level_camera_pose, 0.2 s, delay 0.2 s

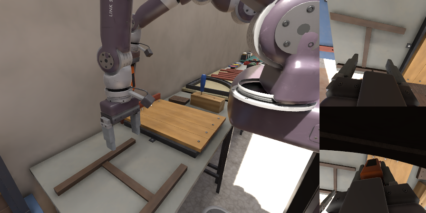R -144 175 703, -18 98 7, 29 -1 96, 46. L -106 272 385, 0 100 1, 61 0 79, 84. Base. Camera 406, 0 41 91, 100 1 0
R464544426482598507529499596046 L473568346500600501561500579084 B500500500

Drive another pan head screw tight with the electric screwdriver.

R464544426481598506530499595036
